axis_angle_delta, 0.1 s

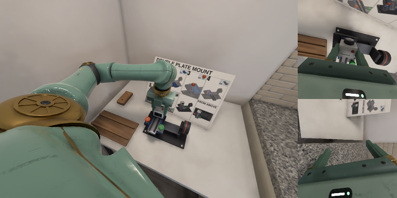R 470 -230 228, 42 61 -67, 53 43 73, 110. L 392 272 127, 0 0 -100, 38 -93 0, 47. Base. Head 46 44. Camera 119 59 540, 50 52 -70, 72 -69 0

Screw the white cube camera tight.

right position: 0.0 0.0 0.0
left position: -0.1 0.0 0.1; rotation: 0.00 0.03 -1.00 1.0; gripper: 6.5
base: 0.0 0.0 0.0
